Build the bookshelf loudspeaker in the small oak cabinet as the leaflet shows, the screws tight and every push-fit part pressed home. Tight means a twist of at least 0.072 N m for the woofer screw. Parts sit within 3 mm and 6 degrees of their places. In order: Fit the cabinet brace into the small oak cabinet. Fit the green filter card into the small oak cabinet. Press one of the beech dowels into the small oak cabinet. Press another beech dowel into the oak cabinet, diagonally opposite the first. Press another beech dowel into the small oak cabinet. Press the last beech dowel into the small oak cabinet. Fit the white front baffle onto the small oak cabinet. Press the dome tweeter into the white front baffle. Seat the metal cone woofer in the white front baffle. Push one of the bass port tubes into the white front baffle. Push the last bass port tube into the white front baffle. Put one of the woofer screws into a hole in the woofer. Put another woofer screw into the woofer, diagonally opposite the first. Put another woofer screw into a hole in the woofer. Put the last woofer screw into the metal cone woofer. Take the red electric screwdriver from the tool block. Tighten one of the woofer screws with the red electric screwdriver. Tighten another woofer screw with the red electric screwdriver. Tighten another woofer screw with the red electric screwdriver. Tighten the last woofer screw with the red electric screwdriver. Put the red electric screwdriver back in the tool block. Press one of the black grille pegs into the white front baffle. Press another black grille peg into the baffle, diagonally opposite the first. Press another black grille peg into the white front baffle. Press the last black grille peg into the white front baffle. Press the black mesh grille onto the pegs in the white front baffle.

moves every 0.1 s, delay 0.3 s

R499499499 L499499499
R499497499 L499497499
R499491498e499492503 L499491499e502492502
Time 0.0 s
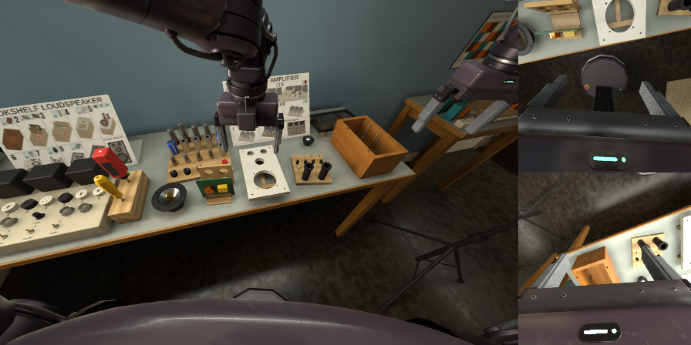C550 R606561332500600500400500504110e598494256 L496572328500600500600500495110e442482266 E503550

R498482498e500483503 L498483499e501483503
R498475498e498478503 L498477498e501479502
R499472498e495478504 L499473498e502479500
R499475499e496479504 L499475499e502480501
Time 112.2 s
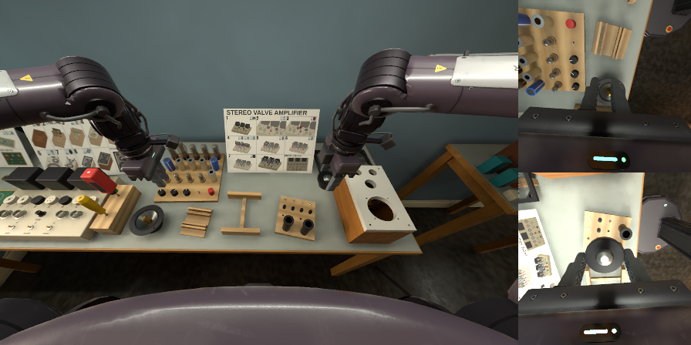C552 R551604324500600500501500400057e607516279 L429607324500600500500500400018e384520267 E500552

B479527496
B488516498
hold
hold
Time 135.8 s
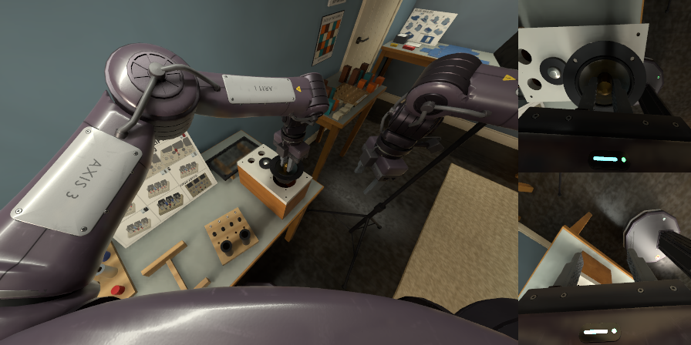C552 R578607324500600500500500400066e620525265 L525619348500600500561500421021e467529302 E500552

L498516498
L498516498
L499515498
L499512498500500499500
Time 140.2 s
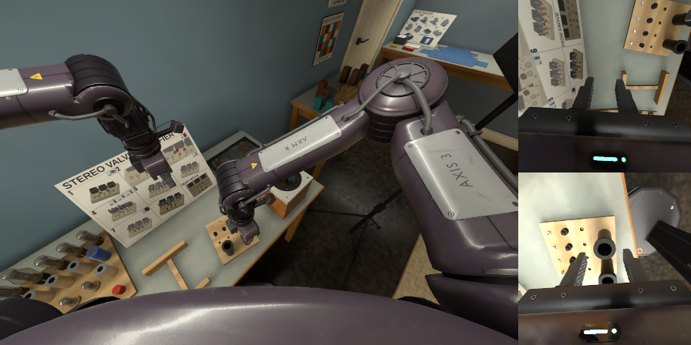C552 R489644299500600500554500416054e551534308 L434607324501600500561499421032e386522270 E500552

R501506499
R502512499
R502513499
R502511499500500500500
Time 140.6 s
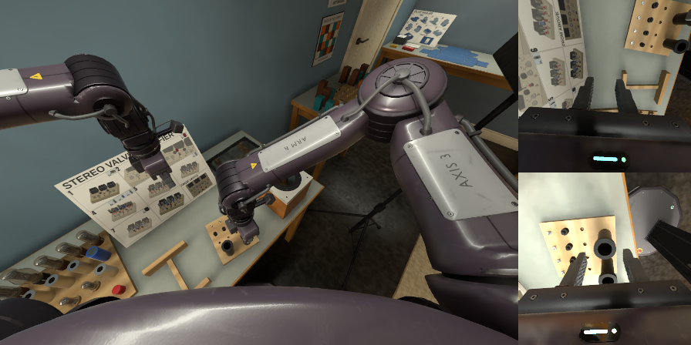C552 R489644299500600500554500416054e551534308 L434607324501600500561500421032e386522270 E500552

R501506499
R501502500
hold
R501499499500500500460
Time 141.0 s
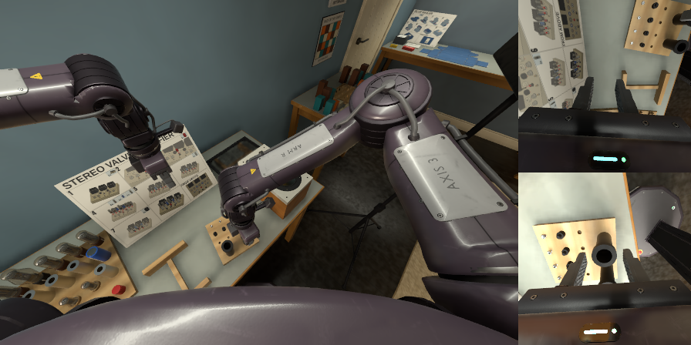C552 R489649299500600500554500416054e550538308 L434607324500600500561500421032e386522270 E500552

R501499499500500500460
R501499499500500500460
hold
R501499499500500500460
R501499499500500500462
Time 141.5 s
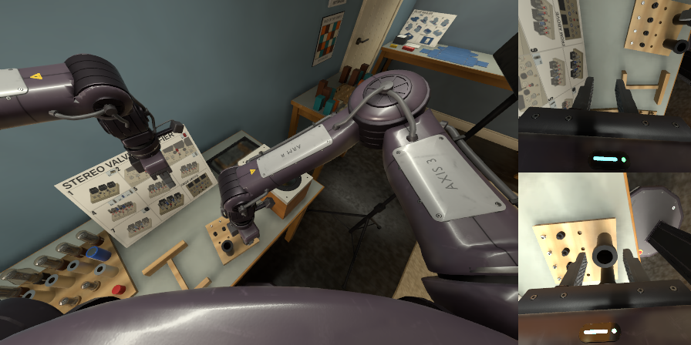C552 R489650299500600500554500416054e550538308 L434607324500600500561500421032e386522270 E500552

R501498499
R501493499
R501485499e502489498
R501474499e504480496
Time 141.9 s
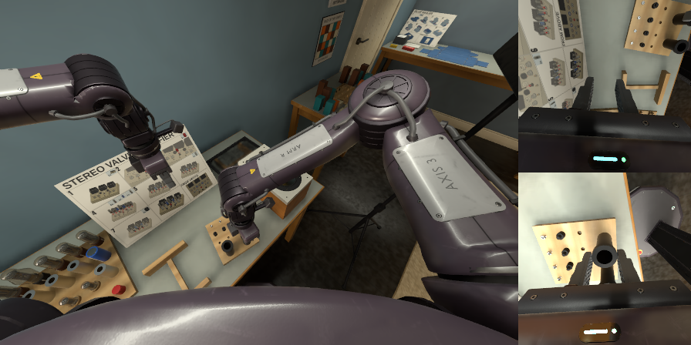C552 R489649299500600500554499416037e550538308 L434607324500600500561500421032e386522270 E500552

R501463499e509477495
R501456499e512476494
R502453499e513474492
R508452502e518472490
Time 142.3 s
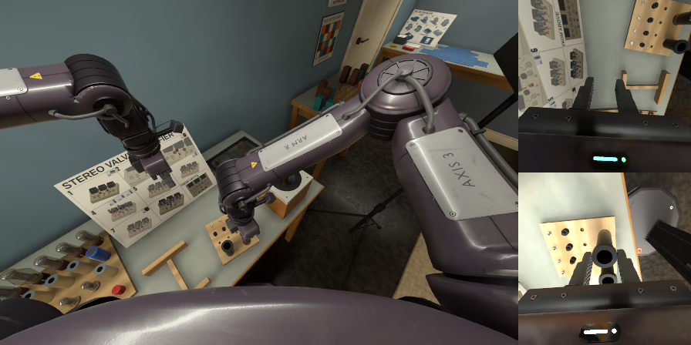C552 R489638299500600500554500416037e552530307 L434606324501600500561499421032e386521270 E500552

R516455505
R527463510
R537472514
R542478516
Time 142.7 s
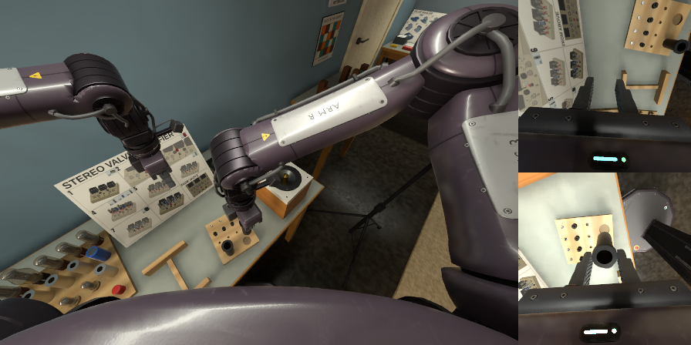C552 R492620300500600500554500416037e558521304 L434606324501600500561499421032e386522270 E500552

R544481516
R543482516e538492482
R543482516e534491479
R543482516e530486474
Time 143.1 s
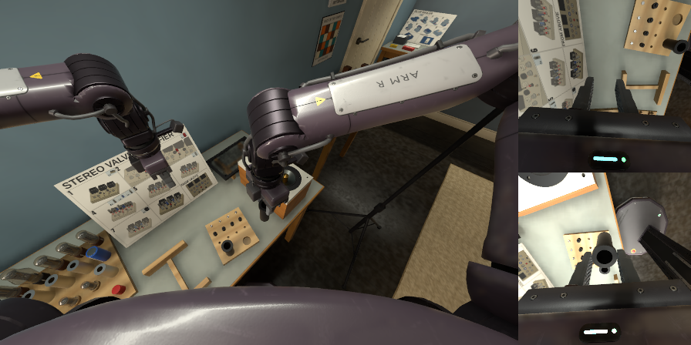C552 R507608307500600500554500416037e575514298 L434606324501600500561499421032e386521270 E500552

R544482517e527488474
R544481517e525494477
R543482516e523498480
R541483516e516494479
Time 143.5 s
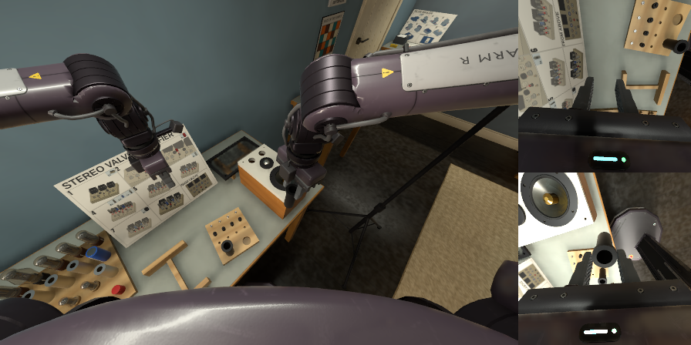C552 R526600314500600500554500416037e591510288 L434606324501600500561499421032e385522270 E500552

R537485514e510490480
R528488510e506493487
R518491506
R509496503
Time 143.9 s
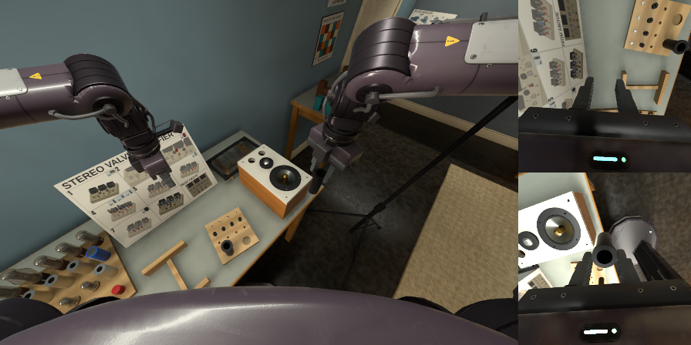C552 R544593322500600499554500416037e601507278 L434606324500600500561500421032e385521270 E500552

hold
hold
R500499498
hold
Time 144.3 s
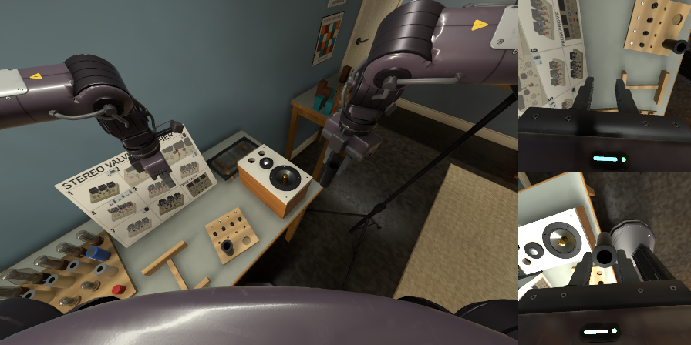C552 R551590325500600500554500416037e604506273 L434607324500600500561500421032e385522270 E500552

hold
B500500503
B498499514
B497498528
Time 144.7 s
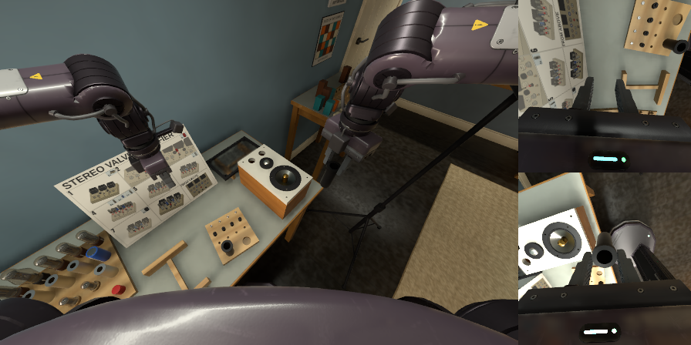C552 R551590324500600500554500416037e604506273 L434607324500600500561500421032e385522270 E500552

B495497542
B494496553
B493495562
B493495569
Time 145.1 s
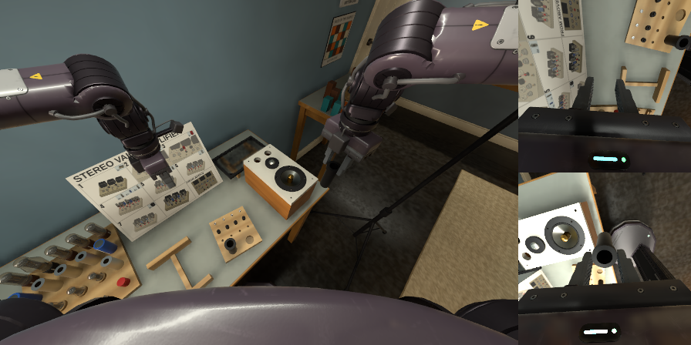C552 R551590324500600500554500416037e604506271 L434607324500600500561500421032e386522272 E500552

B492495572
B492495571
B492495568
B493495562
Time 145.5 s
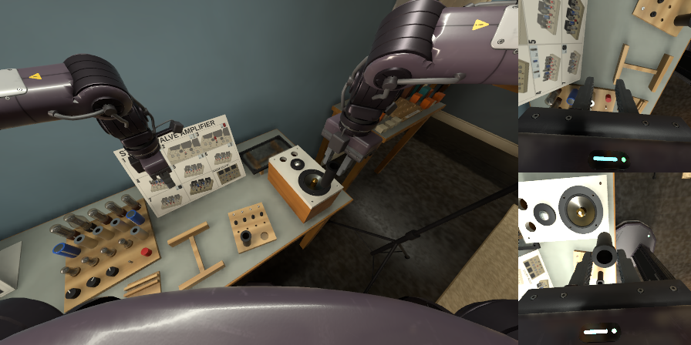C552 R551590324500600500554500416037e605506271 L434606324500600500561500421032e386522274 E500552

B494496552
B496497540
B497498527
B499499512
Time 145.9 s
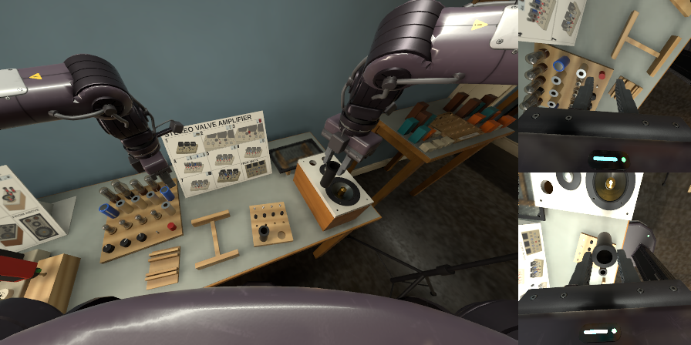C552 R551590325500600500554499416037e604506273 L434607324501600500561500421032e386522270 E500552

hold
hold
hold
hold
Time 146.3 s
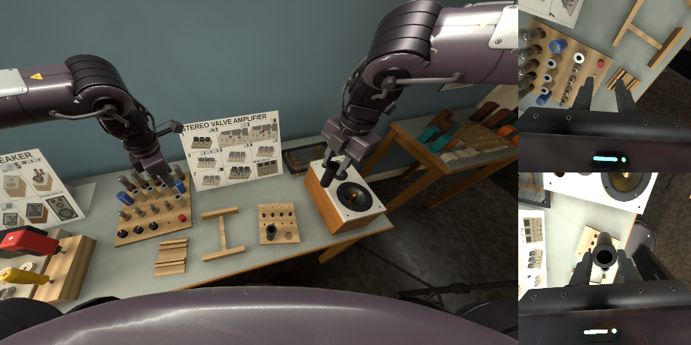C552 R551590325500600500554499416037e604506274 L434607324501600500561500421032e385522270 E500552

hold
hold
hold
L508502497500502500500
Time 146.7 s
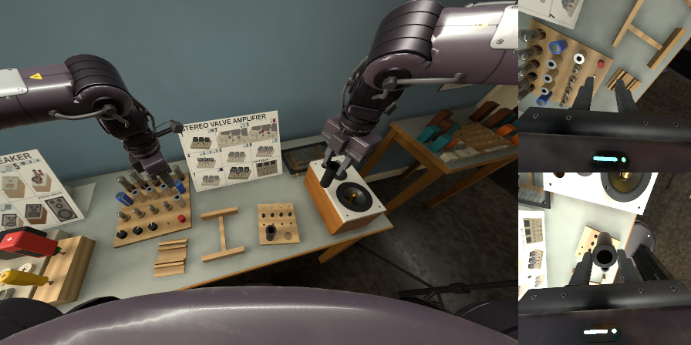C552 R551590324500600500554500416037e604506273 L434607324500600500561500421032e385522270 E500552

L517505494500504500503
L529509491500506500500
L538512489500508500506
L543514487500509500500e522495525
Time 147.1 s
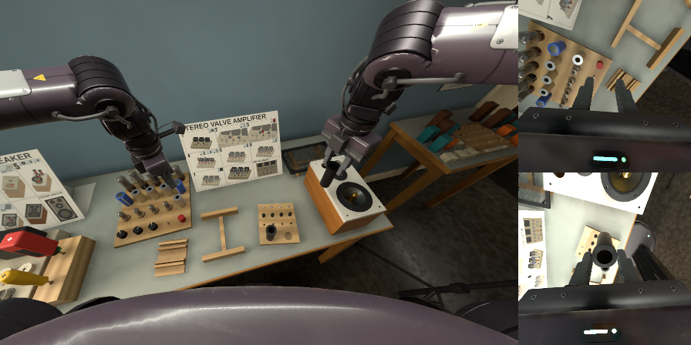C552 R551590325500600500554500416037e604506273 L436607324500600500560499420032e386522271 E500552

L545515486500510500503e526495527
L546515486500510500500e529497528
L545515486500510500503e532501529
L545515486501510499500e534502527
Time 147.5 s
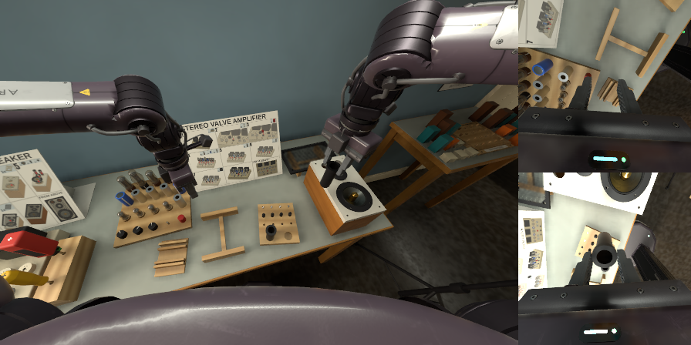C552 R551590325500600500554500416037e604506273 L452613319500600499549500413041e392520279 E500552

L545515487501510499500e537503526
L545515487500510500500e541506526
L545515486500511500505e543507523
L545515486500510499500e544507519
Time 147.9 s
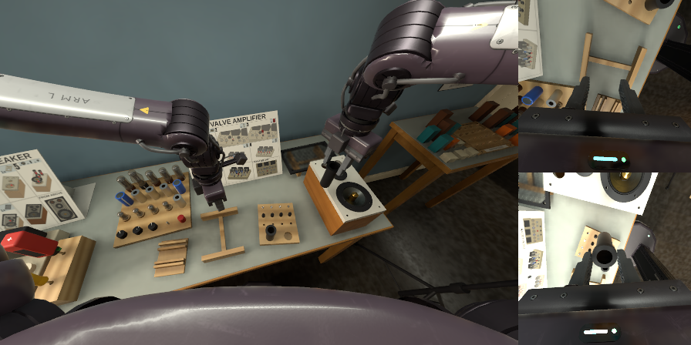C552 R551590324500600500554500416037e604506273 L472620313500600500535500406044e406519291 E500552

L545515486500510499503
L545515487500510499500
L542517488500510500500
L533524490501508500500
